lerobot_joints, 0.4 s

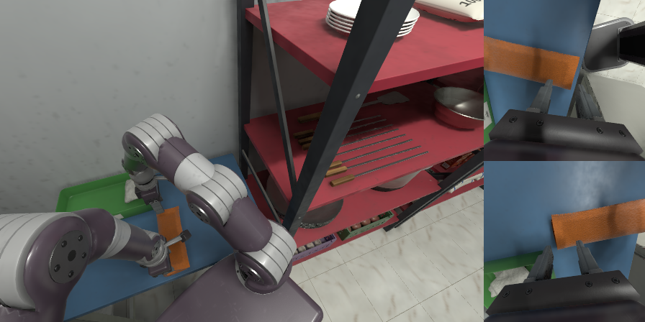R joints -9 49 9 86 5 42 -62, 493 -107 914, -11 5 -99, -91 40 12, 46. L joints -43 16 38 112 -15 8 124, 297 -20 914, 10 -5 -99, -91 40 -11, 45. Torso joints 750. Base. Camera -3 -56 1623, 46 -46 -76, -71 -71 0
{"right_j1.pos": -9.0, "right_j2.pos": 48.9, "right_j3.pos": 8.6, "right_j4.pos": 86.0, "right_j5.pos": 5.3, "right_j6.pos": 42.1, "right_j7.pos": -61.5, "right_grip.pos": 49, "left_j1.pos": -43.0, "left_j2.pos": 15.9, "left_j3.pos": 38.3, "left_j4.pos": 112.1, "left_j5.pos": -15.2, "left_j6.pos": 7.8, "left_j7.pos": 124.0, "left_grip.pos": 48, "t1.pos": 750.2, "forward.pos": 0.0, "left.pos": 0.0, "turn_left.pos": 0.0}

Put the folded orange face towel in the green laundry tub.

{"right_j1.pos": -8.6, "right_j2.pos": 53.5, "right_j3.pos": 10.6, "right_j4.pos": 84.1, "right_j5.pos": 5.8, "right_j6.pos": 37.5, "right_j7.pos": -62.5, "right_grip.pos": 49, "left_j1.pos": -43.6, "left_j2.pos": 16.5, "left_j3.pos": 51.3, "left_j4.pos": 101.5, "left_j5.pos": -24.3, "left_j6.pos": 5.1, "left_j7.pos": 133.7, "left_grip.pos": 48, "t1.pos": 750.3, "forward.pos": 0.1, "left.pos": 0.1, "turn_left.pos": 0.0}
